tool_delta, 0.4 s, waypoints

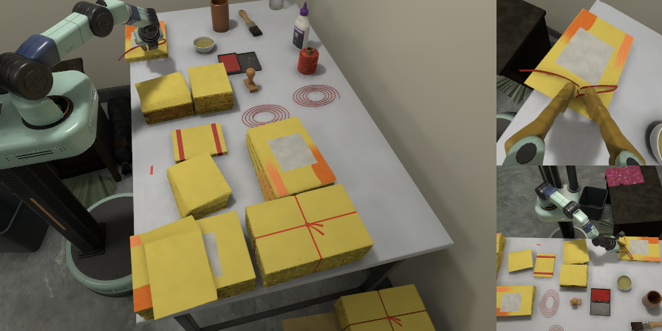R -370 668 1046, -32 74 59, 88 0 48, 16. Camera 717, 0 80 59, 100 0 0

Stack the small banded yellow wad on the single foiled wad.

R502500493500500500526
